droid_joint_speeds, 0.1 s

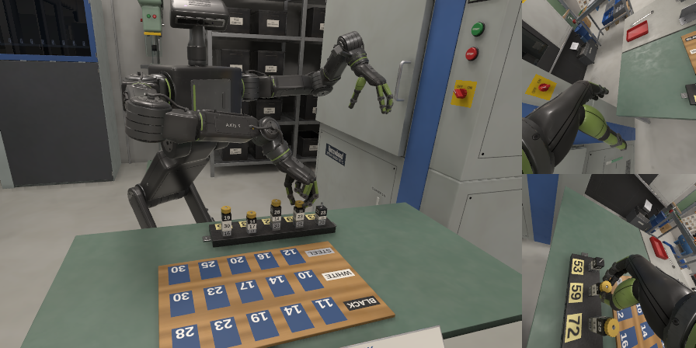R joints 86 27 -98 103 55 -56 55, 501 -2 100, 0 0 -100, 84 54 0, 19, tips 16 30 124, 24 64 125, 6 63 125, -10 43 56, -22 42 51. L joints 93 64 -62 103 76 -90 35, 501 330 336, 0 0 -100, -100 0 0, 96, tips 15 12 123, 21 -106 124, 4 -106 125, -13 -107 122, -28 -104 102. Torso joints 349. Base. Camera 994 -674 480, -65 68 -34, 71 70 3

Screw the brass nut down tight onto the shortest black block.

[-0.09, -0.55, 0.03, -0.07, -0.47, -1.48, 2.07, 0.96, -0.005, -0.011, 0.001, 0.000, 0.000, 0.000, 0.000, 0.000, 0.000, 0.000, 0.000, 0.000, 0.000, 0.000, 0.000, -0.03, 0.02, -0.01, 0.02, -0.01, 0.04, 0.01, 0.00, 0.000, 0.000, 0.000, 0.000, 0.000, 0.000, 0.000, 0.000, 0.000, 0.000, 0.000, 0.000, 0.000, 0.000, 0.000, 0.014, 0.000, 0.000, 0.00]
